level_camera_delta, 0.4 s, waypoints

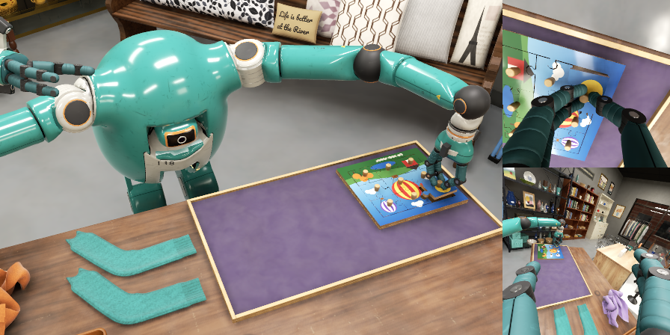R -323 434 752, 98 12 -13, -8 -36 -93, 126, tips 0 -75 146, 12 74 147, -12 74 147. L 450 815 889, -2 100 4, 54 5 -84, 2, tips 0 11 146, 12 -7 147, -12 -10 147. Base. Camera 873, -1 65 76, 100 2 0

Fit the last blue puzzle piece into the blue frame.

R500500500500500500500 L500502500500500499498t500496498i500502499m500505498 B500500500
